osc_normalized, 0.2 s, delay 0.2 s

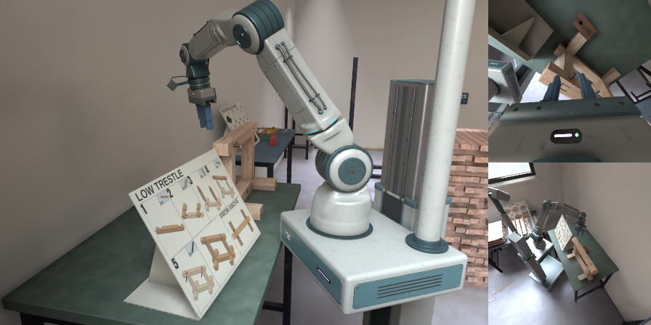R 315 -416 321, -15 -4 -99, 24 -97 0, 36. Base. Camera 541 771 526, -27 -92 -27, -96 29 0

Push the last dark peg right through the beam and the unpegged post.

[0.174, -0.072, -0.250, -0.137, 0.232, 0.237, 0.35, 0.000, 0.000, 0.000]
